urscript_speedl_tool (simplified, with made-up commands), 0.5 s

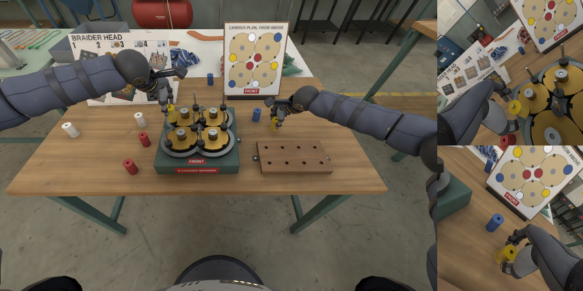R 238 525 542, -1 100 0, -4 0 100, 33, tips 15 22 125, 23 70 125, 7 69 125, -10 40 66, -21 39 60. L -175 399 488, 3 100 1, 5 1 -100, 47, tips 14 -14 125, 24 -77 126, 6 -76 125, -10 -42 59, -22 -40 53. Base. Head 0 52. Camera 570, 0 78 62, 100 0 0

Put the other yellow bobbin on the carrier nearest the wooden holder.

right: speedl(in_tool([0.000, 0.000, 0.000, 0.00, 0.00, 0.00]), a=5)
right: rq_move(222)
right: set_thumb([0.001, 0.031, -0.007])
right: set_index([-0.002, -0.014, -0.003])
right: set_middle([-0.002, -0.014, -0.005])
right: set_ring([0.000, 0.000, -0.006])
right: set_little([0.000, 0.001, -0.003])
left: speedl(in_tool([-0.113, 0.122, -0.081, 0.01, -0.02, -0.22]), a=5)
left: rq_move(111)
left: set_thumb([0.002, -0.001, 0.000])
left: set_index([0.000, 0.000, 0.000])
left: set_middle([0.002, -0.001, 0.000])
left: set_ring([0.000, 0.003, 0.012])
left: set_little([0.001, 0.003, 0.009])
set_base([0.000, 0.000, 0.000])
set_head([0.00, 0.00])
